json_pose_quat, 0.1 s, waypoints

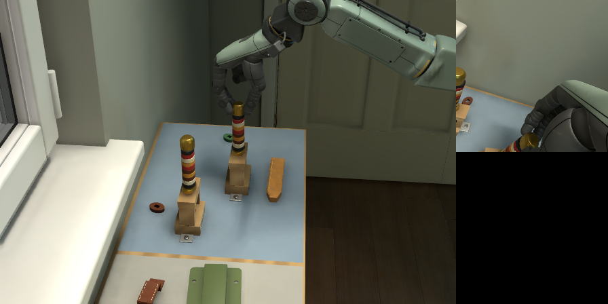R 510 119 185, 0 0 -100, 100 -7 0, 15, tips 17 39 148, 31 71 150, 9 74 150, -13 50 68. Camera 33 1152 813, 37 -76 -54, -90 -43 0
{"arm": {"position": [0.510, 0.119, 0.185], "rotation": [0.002, -0.732, -0.682, -0.001], "gripper": 0.015, "thumb": [0.017, 0.039, 0.148], "index": [0.031, 0.071, 0.150], "middle": [0.009, 0.074, 0.150], "ring": [-0.013, 0.050, 0.068]}}

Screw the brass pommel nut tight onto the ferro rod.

{"arm": {"position": [0.510, 0.118, 0.186], "rotation": [0.003, -0.729, -0.684, 0.001], "gripper": 0.000, "thumb": [0.025, 0.073, 0.134], "index": [0.027, 0.053, 0.143], "middle": [0.007, 0.056, 0.141]}}
